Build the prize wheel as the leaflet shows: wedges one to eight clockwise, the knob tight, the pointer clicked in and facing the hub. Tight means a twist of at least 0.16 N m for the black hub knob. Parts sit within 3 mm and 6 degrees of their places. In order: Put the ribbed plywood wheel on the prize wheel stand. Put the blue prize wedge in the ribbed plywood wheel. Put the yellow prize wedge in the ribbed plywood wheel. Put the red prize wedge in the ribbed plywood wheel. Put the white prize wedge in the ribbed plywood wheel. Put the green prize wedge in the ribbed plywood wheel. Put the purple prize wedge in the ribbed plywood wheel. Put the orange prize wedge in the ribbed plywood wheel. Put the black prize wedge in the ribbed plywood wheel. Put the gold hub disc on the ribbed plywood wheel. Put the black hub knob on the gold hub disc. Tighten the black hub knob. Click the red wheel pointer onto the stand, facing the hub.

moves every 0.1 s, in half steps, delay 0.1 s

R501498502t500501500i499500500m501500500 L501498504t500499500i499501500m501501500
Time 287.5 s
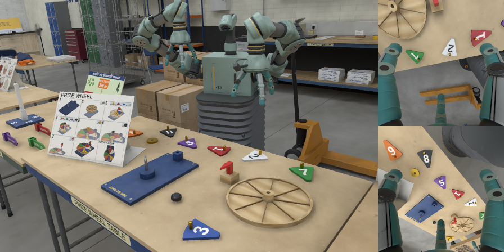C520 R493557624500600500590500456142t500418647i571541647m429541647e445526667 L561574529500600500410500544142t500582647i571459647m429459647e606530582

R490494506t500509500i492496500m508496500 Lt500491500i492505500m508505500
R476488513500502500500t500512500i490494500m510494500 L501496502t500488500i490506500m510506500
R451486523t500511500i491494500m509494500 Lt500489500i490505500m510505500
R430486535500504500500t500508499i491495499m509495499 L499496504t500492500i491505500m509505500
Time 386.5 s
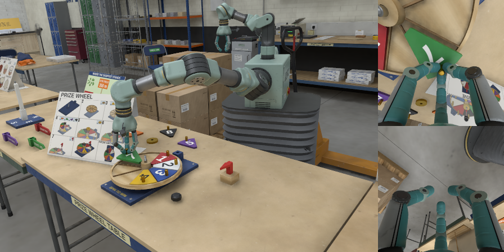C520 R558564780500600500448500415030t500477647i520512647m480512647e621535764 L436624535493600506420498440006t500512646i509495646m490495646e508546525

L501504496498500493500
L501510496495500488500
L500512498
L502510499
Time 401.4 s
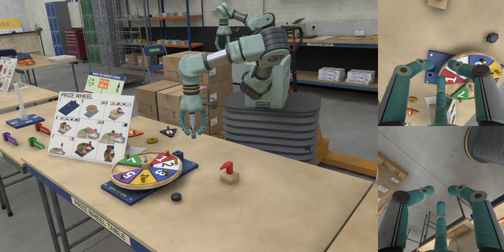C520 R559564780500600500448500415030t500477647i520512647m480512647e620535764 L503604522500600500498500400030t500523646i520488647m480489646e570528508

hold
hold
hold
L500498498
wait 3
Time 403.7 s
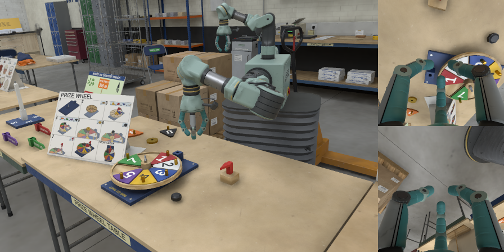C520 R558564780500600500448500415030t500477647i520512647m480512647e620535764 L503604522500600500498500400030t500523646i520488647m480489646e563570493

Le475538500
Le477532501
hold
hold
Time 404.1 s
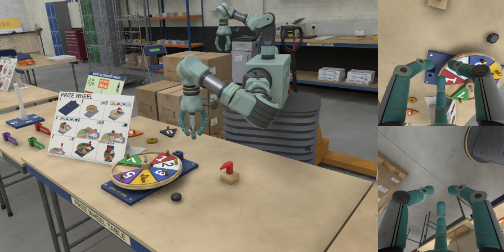C520 R558564780500600500448500415030t500477647i520512647m480512647e620535764 L503604522500600500498500400030t500523646i520488647m480489646e558578493

hold
L502496500
L502484500
L502468500
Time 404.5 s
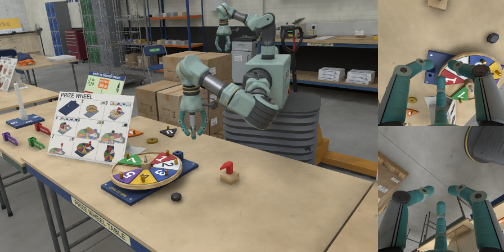C520 R559564780500600500448500415030t500477647i520512647m480512647e620535764 L503604522500600500498500400030t500523646i520488647m480489646e558578493

L502450500
L502434500
L502418500
L502406500
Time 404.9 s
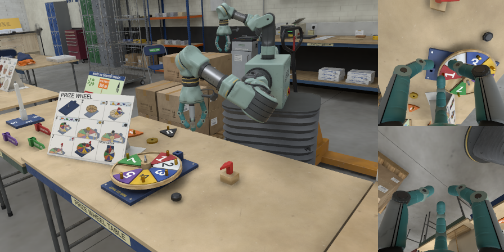C520 R558564780500600500448500415030t500477647i520512647m480512647e620535764 L503595522500600500498500400030t500523646i520488647m480489646e557572494

L502400499
L502396500e513394524
L502402500e518392529
L502414500e521402532
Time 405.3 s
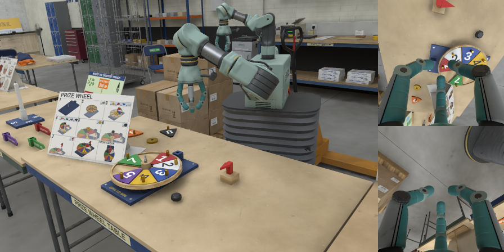C520 R558564780500600500448500415030t500477647i520512647m480512647e620535764 L503577522500600500498500400030t500523646i520488647m480489646e558555497

L502434500e516424528
L502452500e512442526
L502470500
L502486499
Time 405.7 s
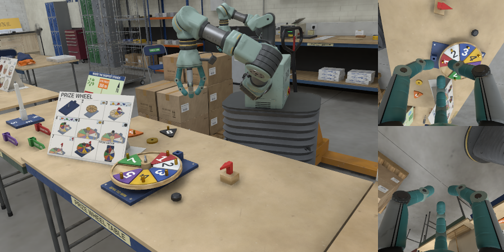C520 R559564780500600500448500415030t500477647i520512647m480512647e620535764 L503565522500600500498500400030t500523646i520488647m480489646e562539502

hold
hold
hold
hold
hold
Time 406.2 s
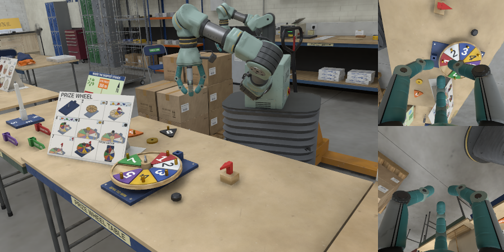C520 R559564780500600500448500415030t500477647i520512647m480512647e620535764 L503564522500600500498500400030t500523646i520488647m480489646e563537503

L500500500504500501500
L499504504508500500500
L497510505513500499500
L496514509516498500500
L493518513523498499500
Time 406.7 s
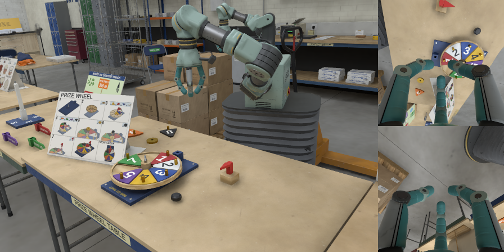C520 R559564780500600500448500415030t500477647i520512647m480512647e620535764 L502565523500600504498504400030t500523646i520488647m480489646e562539502

L489522518529498499500
L486522523533498498500e473552483
L482522531536498496500e471556485
L480520538540500495500
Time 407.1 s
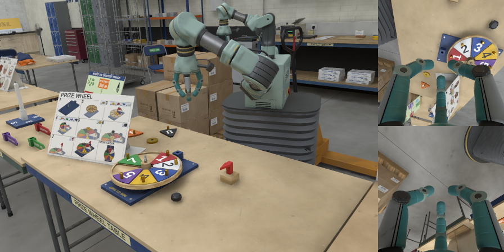C520 R559564780500600500448500415030t500477647i520512647m480512647e620535764 L500570527501597524500524403030t500523646i520488647m480489646e557550498

L477516546543502494500
L472510555545506492500
L470504563547508491500
L469496571548512489500
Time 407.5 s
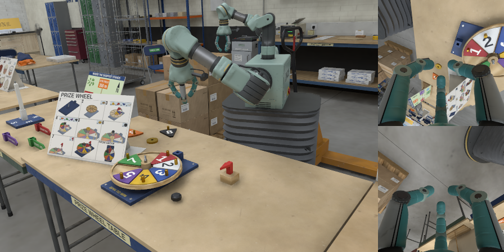C520 R559564780500600500448500415030t500477647i520512647m480512647e620535764 L495573537505587550500550413030t500523646i520488647m480489646e547563497

L469484579546516486500
L471470588545520484500
L473456594543524484500e394552547
Re500498502 L478442600541528483500e390538556
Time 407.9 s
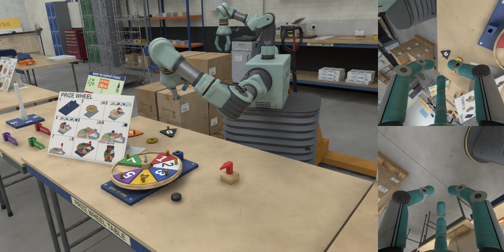C520 R558564780500600500448500415030t500477647i520512647m480512647e620535764 L489569552519567572497573432030t500523646i520488647m480489646e530574502

Re498498500 L485428605537532482500e390518566
L490422611531536483500e390500581
L485436612523542491500e397484586
L474468607516542500500e410472583
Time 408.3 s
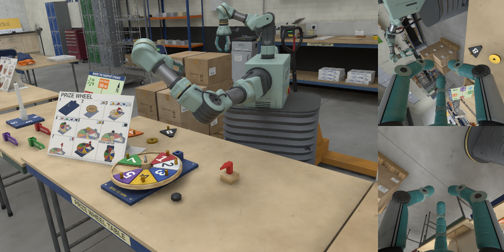C520 R558564780500600500448500415030t500477647i520512647m480512647e621535764 L486556572542547578494587451030t500523646i520488647m480489646e510575516

L467498603514544512500e425470581
L467518603520546521500e434472579
L471526604527550531500e439480582
L478528602534550537500e446482580
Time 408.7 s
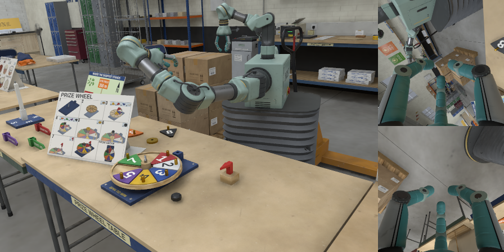C520 R558564780500600500448500415030t500477647i520512647m480512647e621535764 L481555589558544569477590462030t500523646i520488647m480489646e499571527

L482532599538550538500e455482576
L489532596539548536500e459478575
L492534595539548536500e460480581
L492534601531544532500e462474592
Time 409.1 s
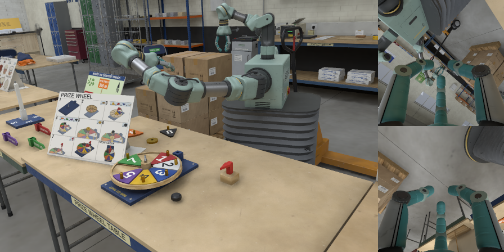C520 R558564780500600500448500415030t500477647i520512647m480512647e621535764 L477562610570544556447585499030t500523646i520488647m480489646e489566544

L483528603507528522500e467458601
L471520596472502512500e479436604
L460522579443474507500e487428598
L453532559424456508500e497432588
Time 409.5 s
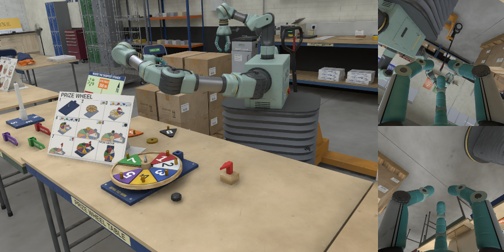C520 R558564780500600500448500415030t500477647i520512647m480512647e621535764 L474567626572551546438578511030t500523646i520488647m480489646e485560558

L447538539419448511500e503438583
L443534523422444516500e508438578
L440524508427442522500e513440573
L443510497432442527500e517444566
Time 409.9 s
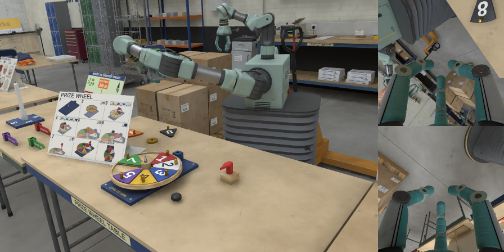C520 R559564780500600500448500415030t500477647i520512647m480512647e621535764 L462575635554578532440562449030t500523646i520488647m480488646e486545576

L445498489440444529500e519448564
L449486482445448530500
L452478478454450530500
L457470475460454531500
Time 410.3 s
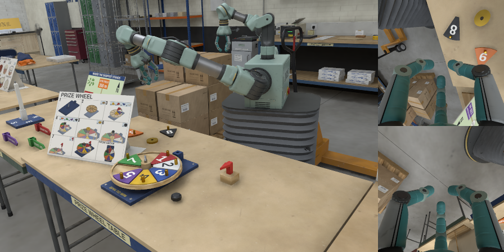C520 R559564780500600500448500415030t500477647i520512647m480512647e621535764 L451576633530595513458525413030t500523646i520488647m480488646e490536586

L463466475466458531500
L469464474471462528500
L475464475475466525500e520472538
L480468479480472522500
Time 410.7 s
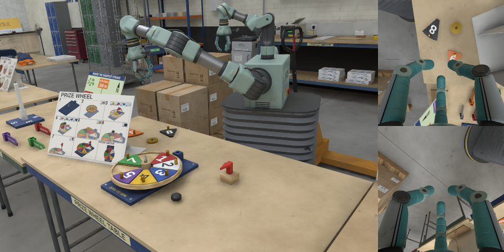C520 R559564780500600500448500415030t500477647i520512647m480512647e621535764 L444571629512599499478502402030t500523646i520488647m480488646e493531590

L486472482485478519500
L489478485488484514500
L495486488
L499494494497496503500
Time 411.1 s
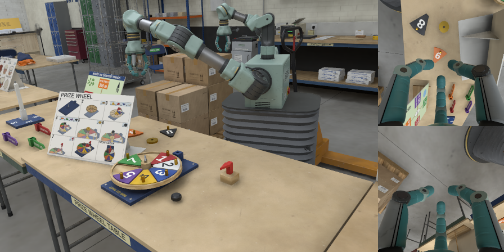C520 R559564780500600500448500415030t500477647i520512647m480512647e621535764 L440565625500599488495488401030t500523646i520488647m480488646e496527595

hold
hold
L503498495
hold
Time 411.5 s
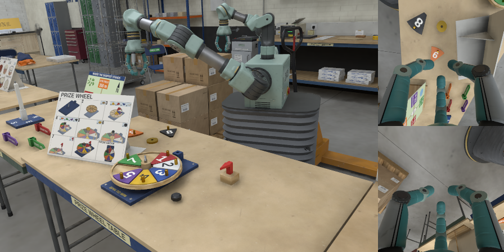C520 R559564780500600500448500415030t500477647i520512647m480512647e621535764 L439565625500599488496488401030t500523646i520488647m480488646e496527595

hold
hold
hold
L503500495
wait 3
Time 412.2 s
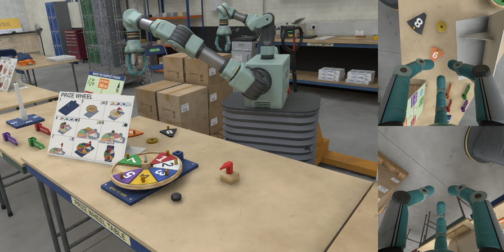C520 R559564780500600500448500415030t500477647i520512647m480512647e621535764 L439565625500599488496488401030t500523646i520488647m480488646e496527594

L503514497
L500532498
L496558499
L490576500
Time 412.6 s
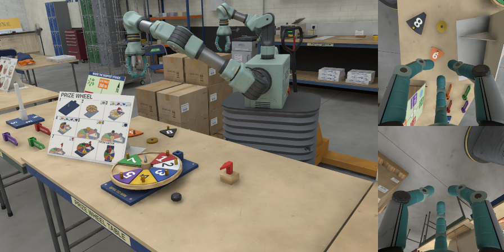C520 R559564780500600500448500415030t500477647i520512647m480512647e621535764 L439568625500599488496488401030t500523646i520488647m480488646e495527592

L485596503
L478608507
L462608513
L450602519
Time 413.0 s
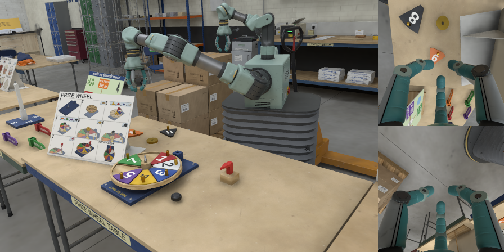C520 R559564780500600500448500415030t500477647i520512647m480512647e621535764 L434589627500599488496488401030t500523646i520488647m480488646e488539588

L453604517
L466612512
L481618504
L490616500
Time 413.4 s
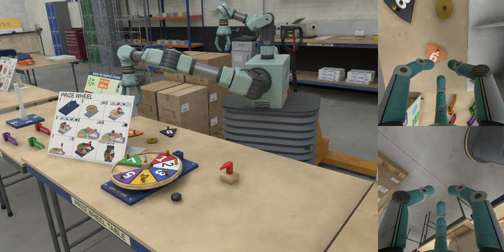C520 R559564780500600500448500415030t500477647i520512647m480512647e621535764 L427607630500599487496487401030t500523646i520488647m480488646e484549594

L495606497
L498590500
L500572498
L502554499
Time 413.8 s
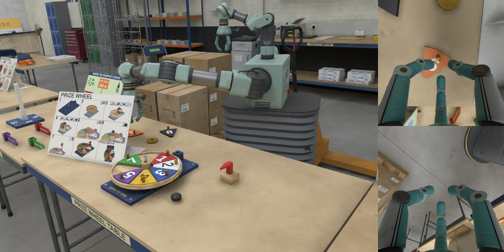C520 R559564780500600500448500415030t500477647i520512647m480512647e621535764 L426626630500599488496488401030t500523646i520488647m480488646e481561593

L503534497
L503520497
hold
L502502499
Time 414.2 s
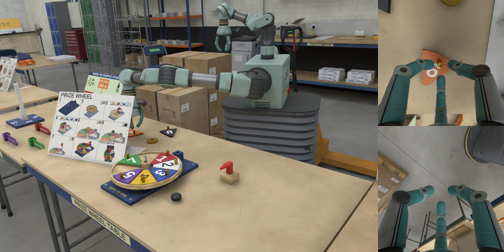C520 R559564780500600500448500415030t500477647i520512647m480512647e621535764 L426633630500599488496488401030t500523646i520488647m480488646e480565592

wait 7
L502496499
hold
hold
hold
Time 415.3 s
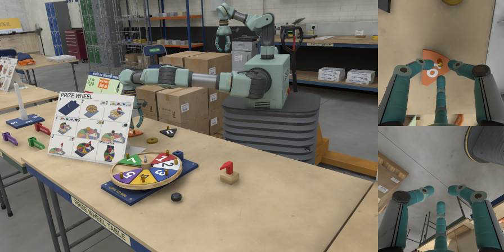C520 R559564780500600500448500415030t500477647i520512647m480512647e621535764 L426633630500599488496488401030t500523646i520488647m480488646e480566592

L501516494t500496500i497502500m503502500
L501534494t500488500i490506500m510506500
L503540495i490506500
L503532497t500497499i495503498m505503498
L503518497t500488493i483510490m517509490
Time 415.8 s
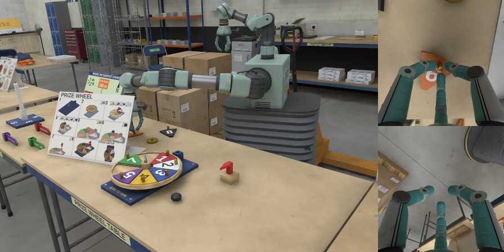C520 R559564780500600500448500415030t500477647i520512647m480512647e621535764 L426639630500599488496488401011t500513647i512493647m488493647e480569592

L503506497501500502500t500481489i476514483m524514483
Lt500475485i470517476m530517477
Lt500474483i468517473m531518473
Lt500474482i468517472m532518472
